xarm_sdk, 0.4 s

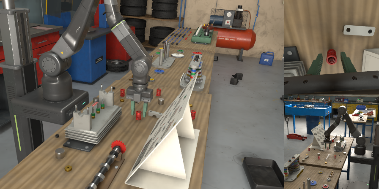R 503 -34 850, 0 0 -100, 100 1 0, 44. Base. Camera 797 -1052 1400, -25 88 -40, 96 29 5
arm.set_servo_cartesian([502.7, -34.4, 850.5, 180.0, -0.1, 90.6])
arm.set_gripper_position(340)
base.move(0.0, 0.0, 0.0)

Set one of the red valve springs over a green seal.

arm.set_servo_cartesian([502.5, -34.1, 850.6, 180.0, 0.2, 90.5])
arm.set_gripper_position(0)
base.move(0.0, 0.1, 0.0)
